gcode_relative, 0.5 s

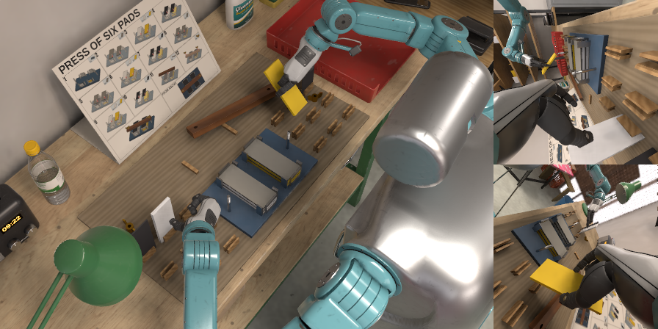R 491 -198 1063, 36 0 -93, 0 100 0, 33, tips 15 13 124, 15 78 126, 6 45 64. L 473 210 1016, 80 0 -60, 1 100 0, 39, tips 15 -9 124, 15 -83 126, 7 -44 74. Base. Camera -11 597 2107, 35 -43 -83, -79 -62 0

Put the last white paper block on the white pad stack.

T1 G91 G1 X-26.2 Y61.5 Z-8.7 A0.1 B20.7 C-0.3 S17.8
T2 G91 G1 X1.8 Y30.5 Z-21.8 A0.2 B-7.3 C-0.1 S39.3
